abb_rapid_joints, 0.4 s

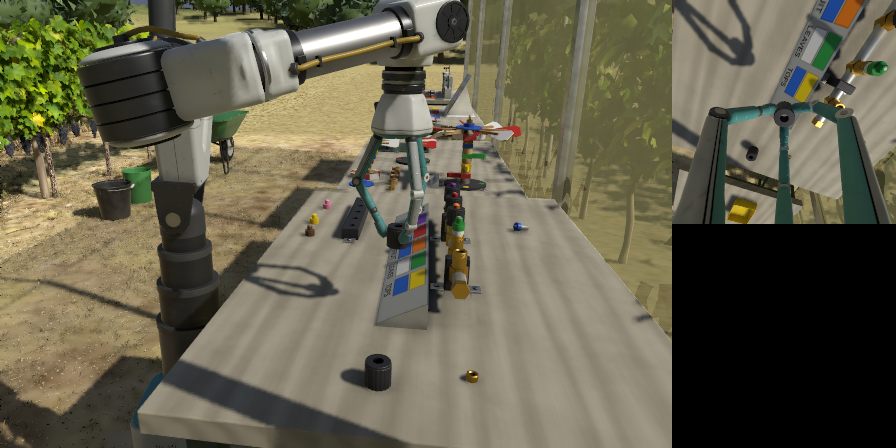R joints 94 81 -78 106 -87 102 -141, 435 -407 126, 0 0 -100, 97 -25 -1, 26, tips 0 -18 199, 17 10 199, -17 10 199. Torso joints 303. Base. Camera 328 -1156 387, 2 95 -31, 100 -2 0
MoveAbsJ [94.3,81.2,-78.0,105.6,-86.7,101.8,-140.7], vmax, fine, tool0;
g_MoveTo 26.1;
Set_thumb [0.0,-18.5,198.7];
Set_index [16.9,9.9,199.0];
Set_middle [-17.4,10.4,199.4];
Set_torso [302.5];
Set_base [0.0,0.0,0.0];

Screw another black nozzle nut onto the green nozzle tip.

MoveAbsJ [98.0,63.0,-79.8,93.3,-87.5,103.4,-155.2], vmax, fine, tool0;
g_MoveTo 10.9;
Set_thumb [0.0,-6.4,194.9];
Set_index [0.3,1.2,193.0];
Set_middle [0.1,-0.2,192.4];
Set_torso [301.5];
